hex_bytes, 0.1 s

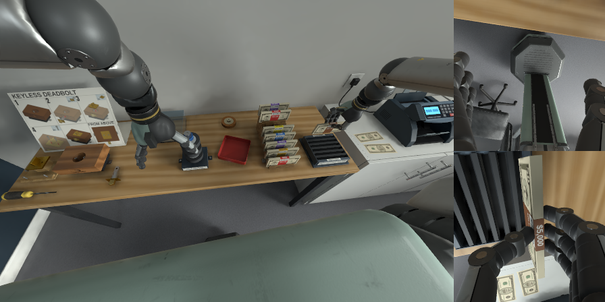R 521 531 528, -2 97 22, -12 -23 97, 6, tips 0 -2 143, 23 22 150, 0 22 150, -23 22 149. L -168 364 244, 0 100 0, 98 0 18, 126, tips 0 76 145, 23 -74 147, 0 -74 147, -23 -74 147. Base. Camera 676, 0 82 57, 100 0 0

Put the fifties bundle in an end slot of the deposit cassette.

83F80584181C7FD81CFFF800800800800800800800800800800800800800800800800800800000800800800800800800800800800800800800800800800
